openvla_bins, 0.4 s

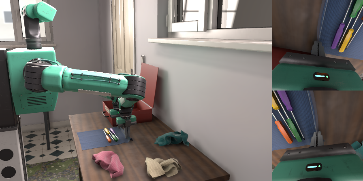R -52 272 1444, 5 97 25, 94 -13 31, 3. L -107 236 1595, 5 97 24, -94 13 -32, 3. Base. Camera 618, -2 -97 -23

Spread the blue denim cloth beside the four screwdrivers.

118 114 120 138 134 103 7 118 114 121 138 134 101 0 128 128 128
